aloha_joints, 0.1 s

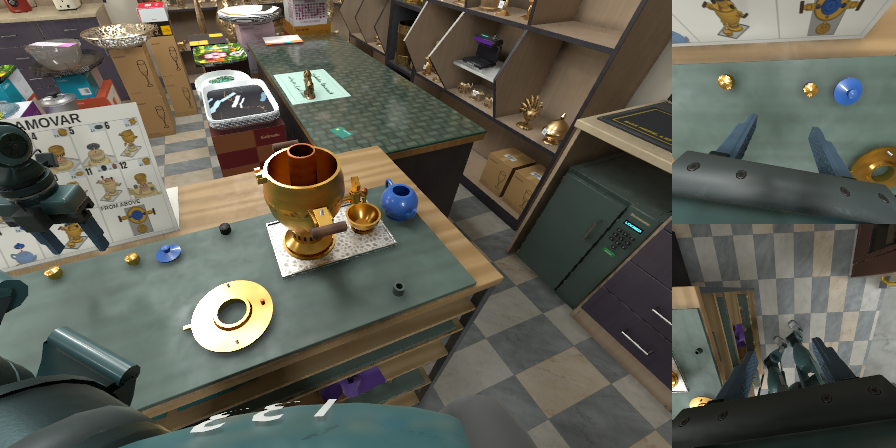R joints 135 70 -113 124 113 -98 87, 335 -288 311, -1 0 -100, -57 -82 0, 72. L joints 93 105 -103 92 89 -80 16, 268 621 120, -1 0 -100, 49 -87 -1, 69. Torso joints 482. Base. Head 23 44. Camera 105 32 544, 66 28 -70, 39 -92 0
[1.620, 1.838, -1.793, 1.603, 1.547, -1.404, 0.281, 0.63, 2.359, 1.218, -1.976, 2.167, 1.981, -1.712, 1.527, 0.65, 0.482, 0.000, 0.000, 0.000, 0.406, 0.769]

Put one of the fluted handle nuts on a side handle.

[1.625, 1.826, -1.847, 1.423, 1.577, -1.348, 0.437, 0.63, 2.359, 1.217, -1.976, 2.167, 1.981, -1.713, 1.527, 0.65, 0.482, 0.000, 0.000, 0.000, 0.406, 0.768]
